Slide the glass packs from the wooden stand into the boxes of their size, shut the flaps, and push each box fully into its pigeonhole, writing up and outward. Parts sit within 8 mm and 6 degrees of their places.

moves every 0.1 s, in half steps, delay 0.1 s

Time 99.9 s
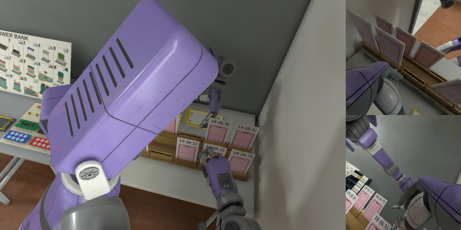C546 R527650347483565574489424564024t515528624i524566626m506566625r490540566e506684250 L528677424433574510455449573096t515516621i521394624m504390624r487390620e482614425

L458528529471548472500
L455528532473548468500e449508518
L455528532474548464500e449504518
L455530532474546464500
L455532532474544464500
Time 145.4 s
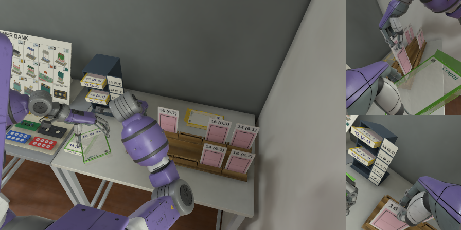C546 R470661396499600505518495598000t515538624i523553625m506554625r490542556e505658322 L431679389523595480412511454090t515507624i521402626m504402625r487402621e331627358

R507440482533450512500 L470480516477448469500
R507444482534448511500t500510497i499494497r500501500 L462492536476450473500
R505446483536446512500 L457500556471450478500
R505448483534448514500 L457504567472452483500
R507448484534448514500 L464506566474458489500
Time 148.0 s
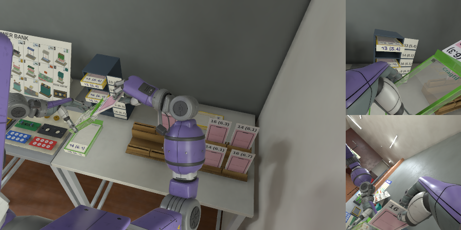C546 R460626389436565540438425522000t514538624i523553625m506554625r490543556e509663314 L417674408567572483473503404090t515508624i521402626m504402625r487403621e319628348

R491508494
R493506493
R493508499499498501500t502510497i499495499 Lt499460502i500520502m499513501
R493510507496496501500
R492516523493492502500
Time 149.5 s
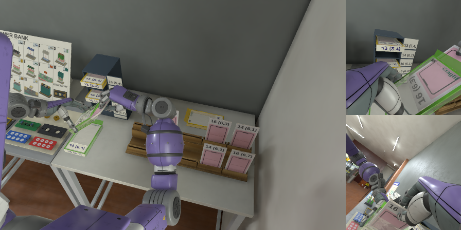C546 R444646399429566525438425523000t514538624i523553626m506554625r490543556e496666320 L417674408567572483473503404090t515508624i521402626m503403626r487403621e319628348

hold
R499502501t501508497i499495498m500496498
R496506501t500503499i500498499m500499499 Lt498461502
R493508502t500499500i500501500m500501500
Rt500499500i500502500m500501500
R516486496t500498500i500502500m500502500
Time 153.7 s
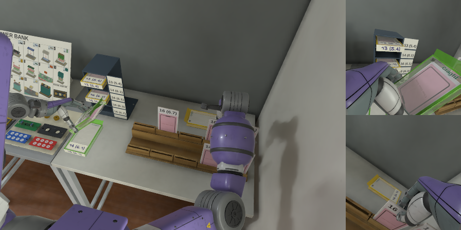C546 R548662399500600500524500597001t515537624i524553626m506553626r490540565e531640307 L417674408567572483473503404090t515508624i521403626m504403626r487403622e319628348

R500472500i498494498m499494498r500500497
R499444499500498500500m499494498r500500497
R481418490504490501500r500500497
R460404478513480504500
R442404463520470505500t501511497r500501497
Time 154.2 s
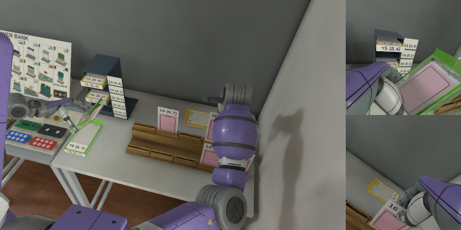C546 R547651398499600502521498598000t515538624i523553626m506553625r490540560e532636308 L417674408567572483473503404090t515508624i521403626m504403626r487403622e319628348

R426410453524462510500
R417416450527456510500
R416420454527456510500r500501498
R412424459528454511500
R406432462530450512500
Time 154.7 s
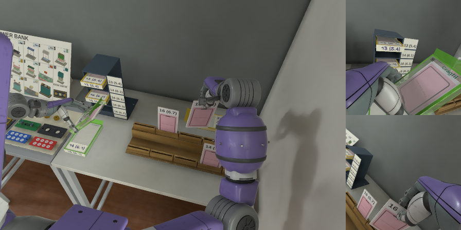C546 R526626387489597523487476596000t515538624i523553626m506553625r490542557e536636300 L417674408568572483473503404090t515508624i521403626m504403626r487403622e319628348

R401446470533446512500
R397460480533444512500
R395480496533446512500
R397498508534446514500
R397512517534444514500
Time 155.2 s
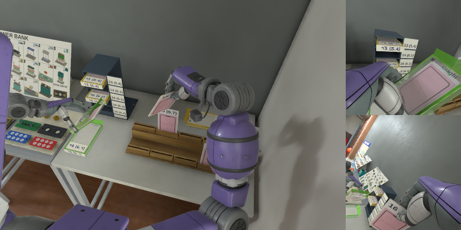C546 R498613381464585539450447568000t515538624i523553626m506553625r490542556e531643303 L417674408567572483473503404090t515508624i521403626m504403626r487403622e319628348

R398520521533446512500
R404530524528456511500
R411538522523464508500
R431538516513478504500
R453534510506490503500
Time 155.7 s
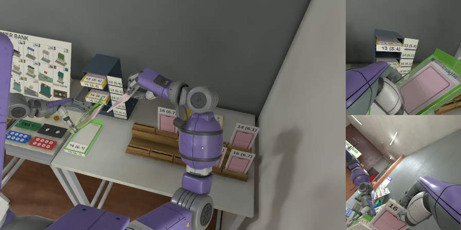C546 R470618387438568539435428523000t515538624i523553626m506553625r490542556e515656315 L417674408567572483473503404090t515508624i521403626m504403626r487403622e319628348

R479520505
R493508502
R500500500
hold
R499498501
R490496504501496499500
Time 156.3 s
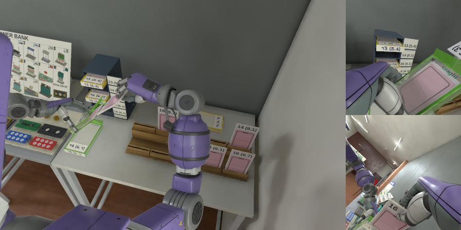C546 R464623388436567538435426518000t515538624i523553626m506553625r490542556e511660316 L417674408567572483473503404090t515508624i521403626m504403626r487403622e319628348

R480494509501494499500
R476506510500496500500
R477518506
R483518500
R487512496
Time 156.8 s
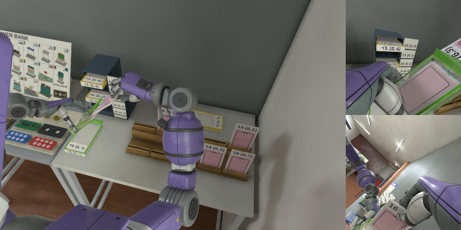C546 R458625390435567536434427516000t515538624i523553626m506553625r490542556e508660318 L417674408567572483473503404090t515508624i521403626m504403626r487403622e319628348

R490510493
R493508493
R494508500499498501500
R493510510496496501500
R492516523492490503500
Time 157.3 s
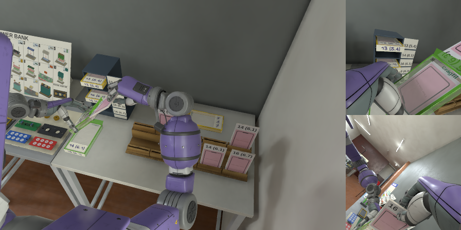C546 R456627389434567535434426516000t515538624i523553626m506553625r490542556e507662317 L417674408567572483473503404090t515508624i521403626m504403626r487403622e319628348

R492522534487488504500
R486530537486488503500
R478536531489490503500
R468544524493494502500
R461548517 Lt498463502i501519502
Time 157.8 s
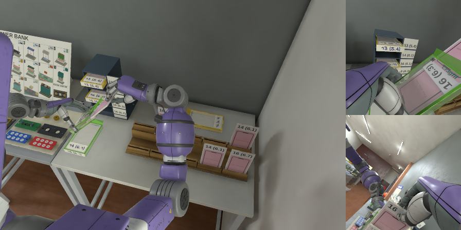C546 R451635397429567521435426517000t515538624i523553626m506553625r490542556e502659324 L417674408567572483473503404090t515508624i521403626m504403626r487403622e319628348

R462546513500500500500
R466542512
R480524506
hold
hold
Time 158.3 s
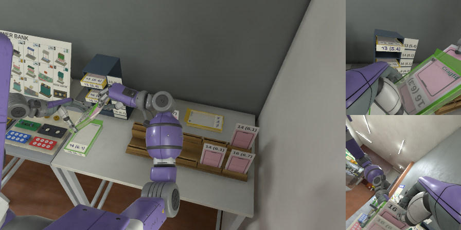C546 R443645400429567520435426517000t515538624i523553626m506553625r490542556e496663324 L417674408567572483473503404090t515508624i522403626m504403626r488403622e319628348

R500500500
Rt500508497i499496498m500497498r500501500
R496504501t500503499i500499499m500499499
R494506503t500499500i500501500m500501500r500499500
R494508503t500499500i500501500m500501500r500499500
R493506502499500499500t500498500i500502500m500502500
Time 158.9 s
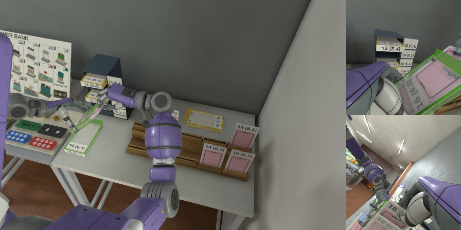C546 R443646400429567520435426517002t515537624i524554625m506554625r490543556e495663324 L417674408567572483473503404090t515508624i522403626m504403626r488403622e319628348

R492498500497504492500t500498500i500502500m500502500
R489488503494506486500t500495500i500507500m500507500r500500502 Lt500463502m499513500r500509501
R482488504496504490500t500491500i500511500m500510500r500499505
R473494507t500494500i500509500m500509500r500499506
R473508507r500499506e497498503
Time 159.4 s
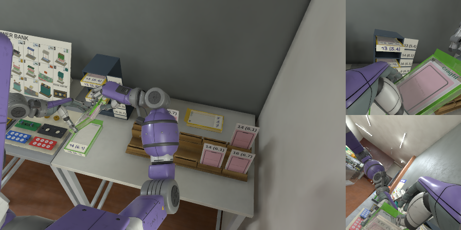C546 R439645401435573520430432521019t515529624i523563625m506563625r490541559e495661325 L417674408567572483473503404090t515507624i522403626m503403626r487403622e319628348

R480520506r500499505e501502499
R496522501
R508518497r500500502
R520506494
R524500493
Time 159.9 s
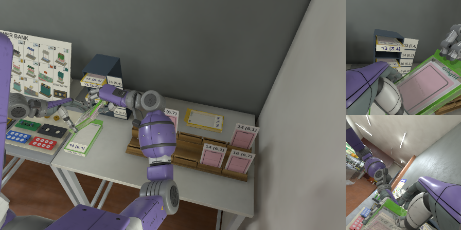C546 R437649402434573520430431521023t515528624i523566625m506566625r490540566e495662325 L417674408567572483473503404090t515507624i522403626m503403626r487403622e319628348

R524504493
R524510493
R520516494
R514520497
R506522500
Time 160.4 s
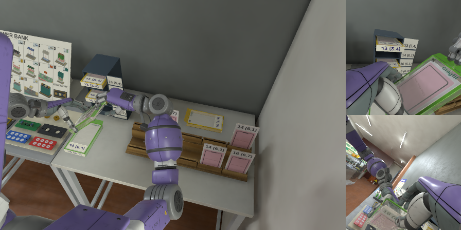C546 R443652400434573520430431521023t515528624i523566625m506566625r490540566e498663322 L417674408567572483473503404090t515507624i522403626m503403626r487403622e319628348

R496518501
R493512502
R494506500
hold
R500502500
R507492498
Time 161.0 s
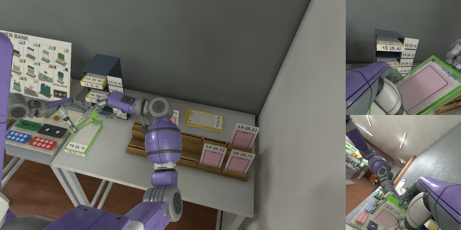C546 R443655400434573520430431521023t515528624i523566625m506566625r490540566e497665321 L417675408567572483473502404090t514507624i522403626m503403626r487403622e319628348

R513480496
R510484496
R504494499
hold
hold
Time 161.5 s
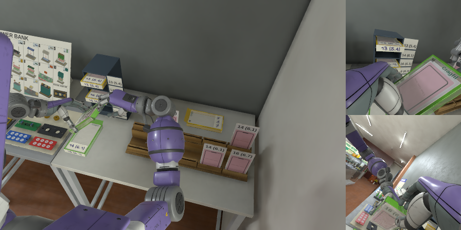C546 R445652399434573520430431521023t515528624i523566625m506566625r490540566e499664321 L417674408567572483473503404090t515507624i522403626m503403626r487403623e319628348

R518482496501502499500
R542466488500506494500 L501500501499498501500
R569480481498522484500 L506494508489494506500
R586506478498540473500 L513488515476488510500
R592520478498550467500 L519486521465480516500
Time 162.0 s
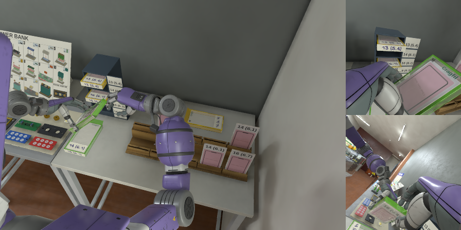C546 R456649397444578527428438530023t515528624i523566625m506566625r490540566e505662318 L418674409566573481476496403090t515507624i522403626m503403626r487403623e320628349

R593526479498554465500 L520486525458474523500e554474547
R593530479498554465500 L519492524454468527500e563468550
R595530480497554466500 L519500515454466527500
R599530479493556470500 L513516501457464530500
R604526479490558476500 L508526489462462533500
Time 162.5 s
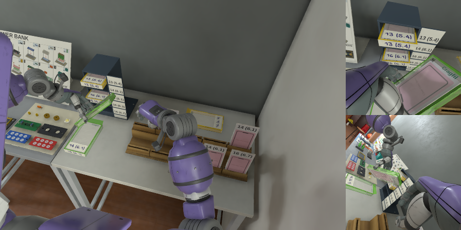C546 R484657392490590542437462567023t515528624i523566625m506566625r490540566e522662299 L422672414557575467509454411090t515507624i522403626m503403626r487403623e335622361

R610524479486558483500 L500546469469460537500
R617520477482558493500e517490474 L494562455476458541500i499520502m501514500
R620516477477558503500 L491562452484456543500
R620512477475556514500 L490552459491456544500e551498516
R623508477473556522500 L487536473499454544500e558492518
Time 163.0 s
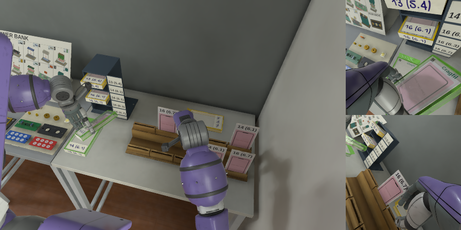C546 R517662385515596523481480596023t515528624i523566625m506566625r490540566e528659289 L421686404541585468559448438090t515507624i521403626m504403626r487403623e349621367

R617510477476552524500 L487518490505454544500
R597522480480544523500 L487502504510456544500
R576538485483534517500 L490490516515458545500
R542548491490518510500 L492486528518460542500
R513548498497506503500 L498488540517462539500
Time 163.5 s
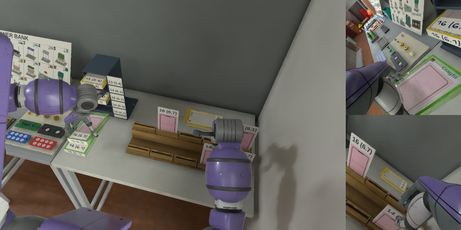C546 R543669379500600500523500597023t515528624i523566625m506566625r490540566e531654289 L416689405512598488594484470090t515507624i521403626m504403626r487403623e367619371

R500530500 L505494552512474528500
L513500558504490513500
L512502551503496506500
L509504534
L512502520501502499500
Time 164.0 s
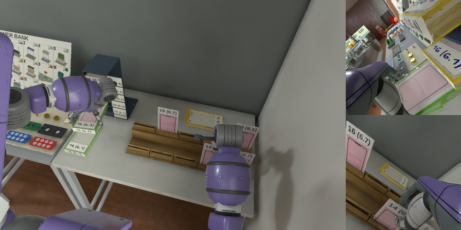C546 R543674379500600500524500597023t515528624i523566625m506566625r490540566e531656287 L417688419496600495599504486090t515507624i521403626m504403626r487403623e389622369

L511500511
L507500513501504499500
R500502500 L500502517503506500500
L496504524506510500500
L495506531510512498500
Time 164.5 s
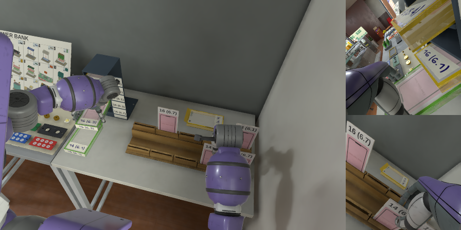C546 R543674379500600500524500597023t515528624i523566625m506566625r490540566e531656287 L419688423496600497598503482090t515507624i521403626m504403626r487403623e394623368

L495510531514510497500
L498514528518508496500e489498503
L502516524520504494500e490500502
L503516525520502494500e493504502
L505516521518502496500
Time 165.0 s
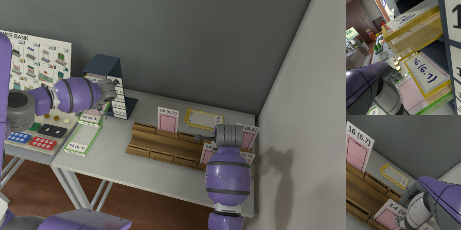C546 R543674379500600500524500597023t515528624i523566625m506566625r490540566e530656287 L418691432500599512597503476090t515507624i521403626m504403626r487403623e392623368

L504510518517500497500t498463502i500520502r501508501
L503504511508500497500
hold
L500500500501500499500
hold
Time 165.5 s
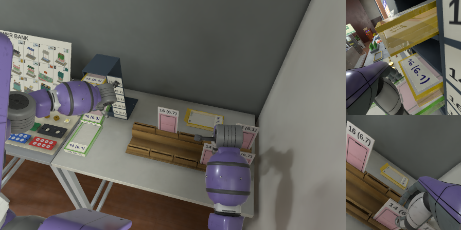C546 R543674379500600500524500597023t515528624i523566625m506566625r490540566e531656287 L419693435503598521597503475090t515507624i521402626m504403626r487402623e392625368

hold
Lt499473503i500515502m500510501r500506501
Lt500491502i500505501m500504500r500502500
Lt500501500i500499500m500499500r500499500
Lt500501499i500499500m500499500r500499500
Lt500501499i500499500m500498500r500498500
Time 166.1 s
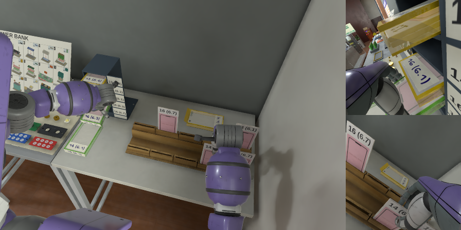C546 R543674379500600500524500597023t515528624i523566625m506566625r490540566e531656287 L419694435503598521597503476095t515511624i521401626m504401626r487401622e392625368

Lt500501499i500498500m500498500r500498500
Lt500505497i500494499m500493499r500493499
Lt500506497i500492497m500491497r500491498
Lm500492497r500492498
Lt500501500
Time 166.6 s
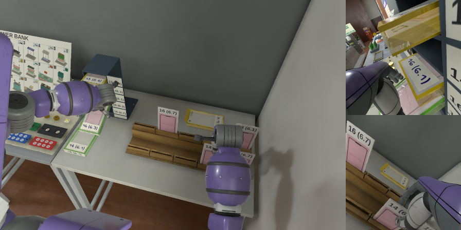C546 R543674379500600500524500597023t515528624i523566625m506566625r490540566e531656287 L419693435503598521597503476096t515516620i521395624m504393625r487393621e392625368

L497502497i500495497r500498499
L494508477
L490514456501500501500
L487516448503500500500
L485518446503498500500
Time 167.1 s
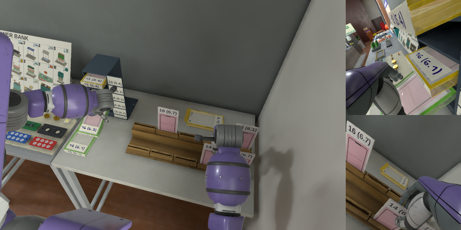C546 R543674379500600500524500597023t515528624i523566625m506566625r490540566e531656287 L418696429502597523597503475096t515516621i521394624m504390623r487390620e386624370

L488518446
L485516449500500500500
L469510475500500500500e465494502
L456506502e465490502
L458502520
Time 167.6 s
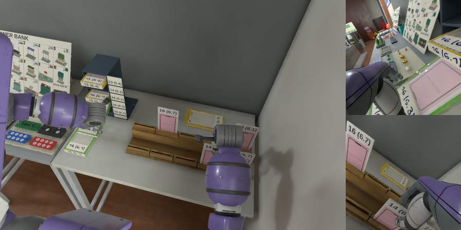C546 R543674379500600500524500597023t515528624i523566625m506566625r490540566e531656287 L413699418502597525597504476096t515516621i521394624m504390623r487390620e375624371

L471500527500500500500
L486488534504500499500
L502478535510500498500
L509468537514500497500
L512462537513500496500
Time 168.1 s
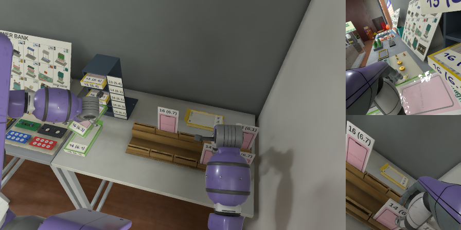C546 R543674379500600500524500597023t515528624i523566625m506566625r490540566e531656287 L407696427503596529597504476096t515516621i521394624m504390623r487390620e372622371

L510468538511500497500
L509482537511500497500
L509492537514500497500e520498500
L510498535513500498500
L507500530507500498500
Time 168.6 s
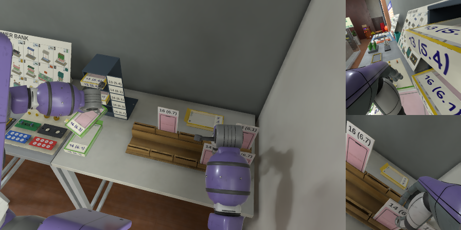C546 R543674379500600500524500597023t515528624i523566625m506566625r490540566e531656287 L410690438506591540597504477096t515516621i521394624m504390623r487390620e375621371

L505502521
L502500513
L500498500
L495490476494502500500
L488478458489506503500
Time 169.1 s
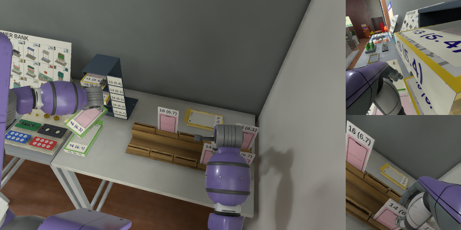C546 R543674379500600500524500597023t515528624i523566625m506566625r490540566e530656287 L411690441507591541597503477096t515516621i521394624m504390623r487390620e379622371

L480474461480526503500
L476476473473546505500e425458500
L474480486473554505500e428460494
L476482493473558502500e432470490
L480478495475560500500e435474487
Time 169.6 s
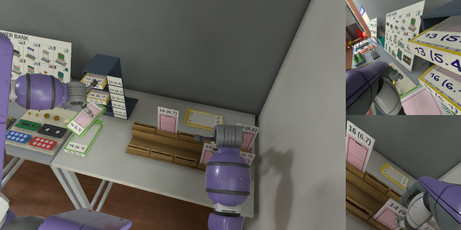C546 R543674379500600500524500597023t515528624i523566625m506566625r490540566e531656287 L405684432513597518583499444096t515516621i521394624m504390623r487390620e362613371

L484482487475558500500e442480485
L490480479473558499500e446486484
L497476472475558497500e455482484
R500500500 L501476462474558495500
L504474453474558495500
